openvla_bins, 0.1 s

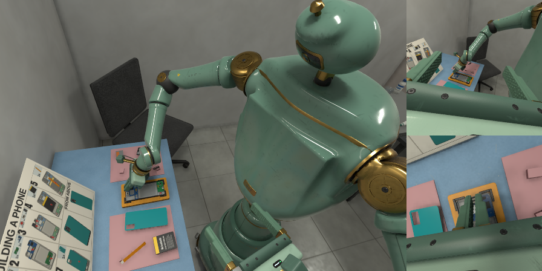R -313 212 954, -56 66 50, -20 -69 70, 6. L 64 173 466, -53 -56 64, 84 -24 49, 110. Base. Camera 898, 9 -71 -70

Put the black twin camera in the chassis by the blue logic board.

132 123 132 127 141 132 35 128 128 128 128 128 128 255 128 128 128
